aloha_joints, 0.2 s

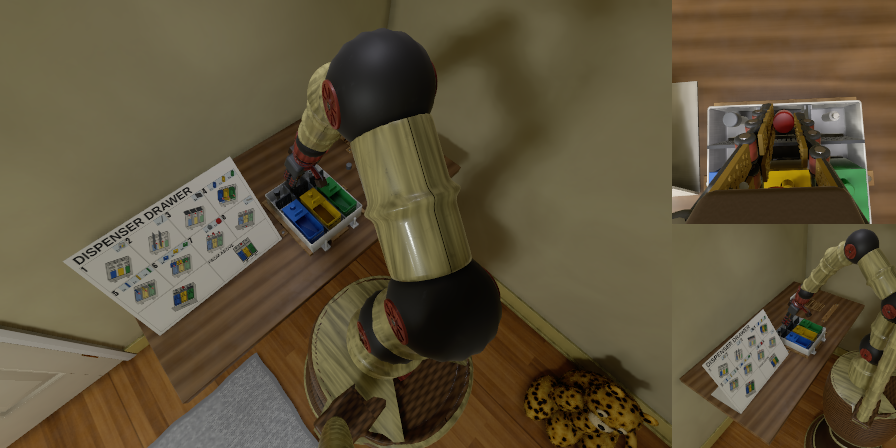R joints 21 -6 53 98 39 14 -57, 561 -152 91, 42 1 -91, 1 -100 -1, 24. Torso joints 206. Base. Camera 25 146 860, 36 -32 -87, -66 -75 0
[0.358, -0.102, 0.928, 1.709, 0.678, 0.251, -0.994, 0.18, 0.206, 0.000, 0.000, 0.000]

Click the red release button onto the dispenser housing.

[0.359, -0.106, 0.951, 1.696, 0.696, 0.246, -1.013, 0.00, 0.206, 0.000, 0.000, 0.000]
